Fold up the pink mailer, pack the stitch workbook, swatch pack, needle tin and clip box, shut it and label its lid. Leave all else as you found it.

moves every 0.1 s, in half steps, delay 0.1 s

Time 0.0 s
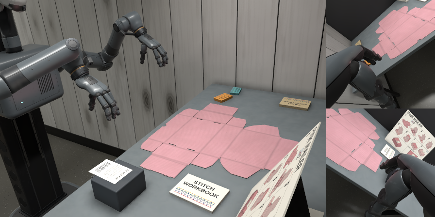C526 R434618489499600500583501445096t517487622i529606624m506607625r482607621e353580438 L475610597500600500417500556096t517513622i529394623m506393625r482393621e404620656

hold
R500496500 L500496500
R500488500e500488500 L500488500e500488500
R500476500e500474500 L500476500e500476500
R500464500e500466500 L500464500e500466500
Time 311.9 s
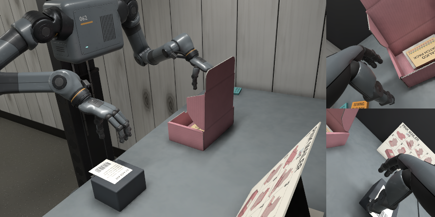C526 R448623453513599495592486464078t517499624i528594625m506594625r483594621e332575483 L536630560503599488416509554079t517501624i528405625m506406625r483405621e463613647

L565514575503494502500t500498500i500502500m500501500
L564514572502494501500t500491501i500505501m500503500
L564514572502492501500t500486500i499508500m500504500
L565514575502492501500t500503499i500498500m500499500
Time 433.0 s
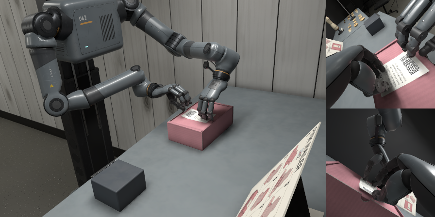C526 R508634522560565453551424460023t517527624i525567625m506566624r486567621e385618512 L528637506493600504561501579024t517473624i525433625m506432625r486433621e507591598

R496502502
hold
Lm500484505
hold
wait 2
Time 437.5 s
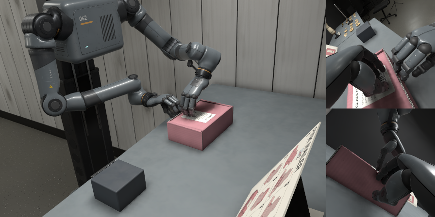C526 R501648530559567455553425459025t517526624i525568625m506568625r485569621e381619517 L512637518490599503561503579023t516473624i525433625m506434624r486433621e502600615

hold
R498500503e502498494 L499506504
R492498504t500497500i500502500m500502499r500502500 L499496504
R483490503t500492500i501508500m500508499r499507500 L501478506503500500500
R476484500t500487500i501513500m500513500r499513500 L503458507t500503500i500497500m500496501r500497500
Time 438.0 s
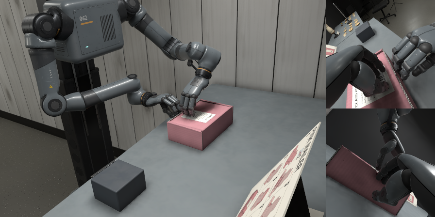C526 R499648531559567455553426459031t517523624i526570625m506571624r485571621e379619516 L512636519490599504561502579024t517473624i525433625m506432626r486433621e502599616

R471476489498498499500t500483500i502517500m500517500r499514501 L507448515498496499500t500508500i501492500m500492499r499492500
R470472474497498498500t500482500i502518500m500517500r498517500 L512452525497492500500t500513500i501487500m500488499r499488500
R472468463498498496500t500483500i502516500m500516500r499516500 L520460538496488499500t500517500i502484500m500485499r499486500
R473468462498498496500 L524468549493484500500t500518500i502482500m500483500r499484500
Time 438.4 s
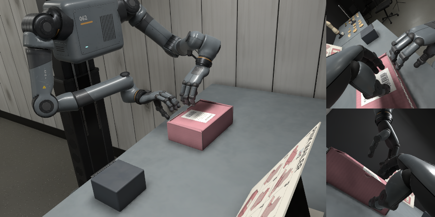C526 R493641526561565455552424461072t517503624i528592625m506591625r483591621e372617511 L515625524491600502556504583048t517485624i526421625m506420625r485421621e503598622

R473468462498498496500 L527470556493482500500t500518500i502483500m500483500r498482500
R472468460498498496500r500502500 L527470556496482499500
R470468459497496498500 L527470556496482499500
R470468459497496498500 L525470554493482500500
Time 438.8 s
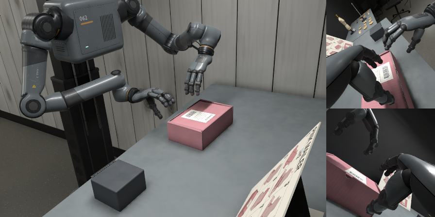C526 R486634517563563456552423463082t517497624i528596625m506596625r483596621e363613503 L521619536492600495544508589082t517503624i528404625m506404625r483404621e501597635

R473468459498498496500e469474461 L526472553493482500500
R472468460498498496500 L527470556494482498500
R472466460498498496500 L527470556494484498500
R472466460498498496500 L525472554494484498500
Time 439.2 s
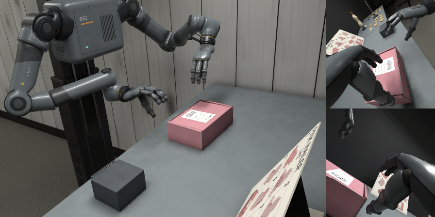C526 R481628509566561456551421465083t517497624i528596625m506596625r483596621e358608497 L526613546494599489533512594083t517503624i528404625m506403625r483404621e497597643

R472468460497498498500 L524474549496484499500
R473468459497498498500 L520478541497486500500
R474468460498498496500 L513486526497492500500
R475472466498498496500 L508494513497496500500
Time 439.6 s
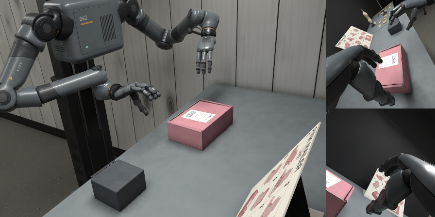C526 R474619500568559456549419468083t517497624i528596625m506596625r483596621e348597488 L531607556495599485523516596083t517503624i528404625m506403625r483404621e492596652

R481480475 L504498505500498500500
R489486485498500499500
R496494492 L500500500
hold
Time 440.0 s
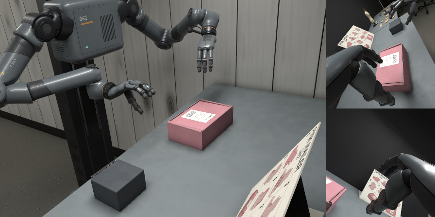C526 R471616496569558456549418469083t517497624i528596625m506596625r483596621e345593486 L531607557496599484522516596083t517503624i528404625m506403625r483404621e492596653

R500500500
hold
hold
hold
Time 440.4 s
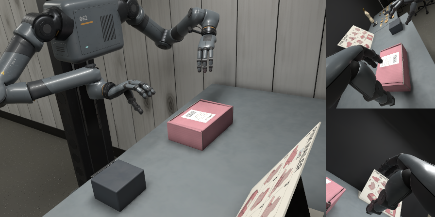C526 R471616496569558456548418469083t517497624i528596625m506596625r483596621e345593486 L532607557496599485522516596083t517503624i528404625m506403625r483404621e492595653

hold
hold
hold
hold
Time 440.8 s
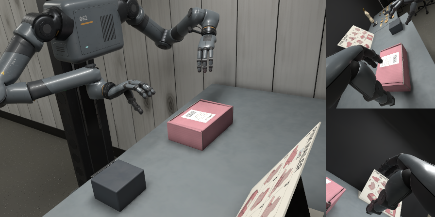C526 R471616496569558456548418469083t517497624i528596625m506596625r483596621e345593486 L532607557496599485522516596083t517503624i528404625m506403625r483404621e492595653

done
